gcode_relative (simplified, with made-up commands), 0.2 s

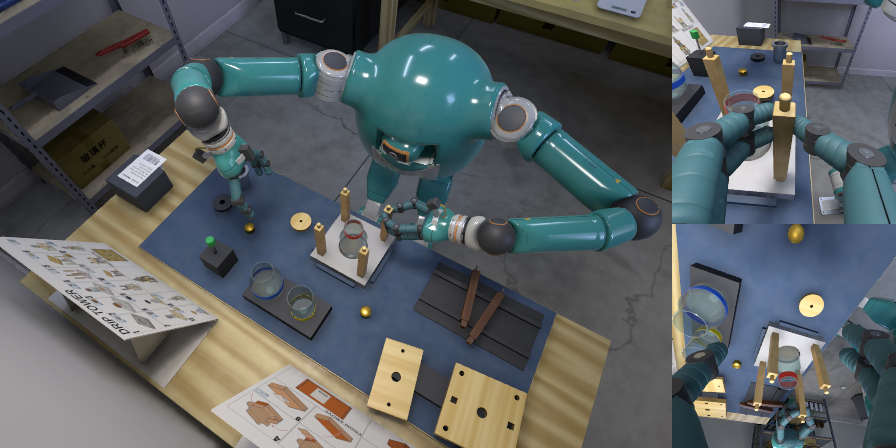R 490 -247 233, -6 25 -97, -97 -23 0, 100, tips 0 -59 145, 12 58 147, -12 58 147. L 394 34 155, -12 -94 -33, -99 13 -1, 11, tips 0 14 144, 12 -14 146, -12 -14 146. Base. Camera 913 129 943, -48 -22 -85, -37 93 -3

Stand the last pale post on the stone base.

T1 G91 G1 X0.0 Y0.0 Z0.0 A0.0 B0.0 C0.0 S100.1
T2 G91 G1 X-0.1 Y1.0 Z-2.6 A0.0 B0.0 C0.0 S0.0
